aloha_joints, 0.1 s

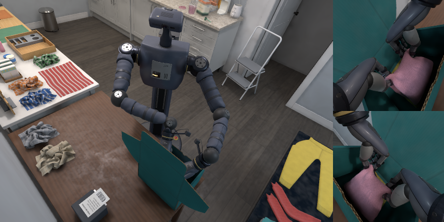R joints 73 -5 -91 74 28 -80 96, 598 139 106, 16 10 -98, 98 -15 15, 5, tips 15 29 124, 21 50 126, 3 48 126, -13 47 122, -28 49 110. L joints 57 34 -45 63 88 -70 -51, 653 216 105, 2 -10 -99, -46 88 -10, 3, tips 16 -36 125, 21 -54 127, 4 -54 125, -13 -49 122, -27 -49 109. Torso joints 703. Base. Camera 1152 131 1057, -70 -4 -71, -17 98 11
[0.991, 0.599, -0.785, 1.091, 1.538, -1.219, -0.893, 0.03, 0.016, -0.036, 0.125, 0.021, -0.054, 0.127, 0.004, -0.054, 0.125, -0.013, -0.049, 0.122, -0.027, -0.049, 0.109, 1.278, -0.080, -1.587, 1.284, 0.484, -1.390, 1.669, 0.05, 0.015, 0.029, 0.124, 0.021, 0.050, 0.126, 0.003, 0.048, 0.126, -0.013, 0.047, 0.122, -0.028, 0.049, 0.110, 0.703, 0.000, 0.000, 0.000]

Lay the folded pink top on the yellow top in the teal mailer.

[0.986, 0.598, -0.782, 1.090, 1.538, -1.210, -0.902, 0.00, 0.022, -0.080, 0.100, 0.018, -0.025, 0.113, 0.005, -0.044, 0.120, -0.012, -0.048, 0.122, -0.028, -0.049, 0.109, 1.272, -0.078, -1.589, 1.281, 0.479, -1.385, 1.670, 0.00, 0.020, 0.069, 0.105, 0.018, 0.025, 0.112, 0.005, 0.035, 0.118, -0.013, 0.048, 0.122, -0.028, 0.050, 0.110, 0.703, 0.000, 0.000, 0.000]
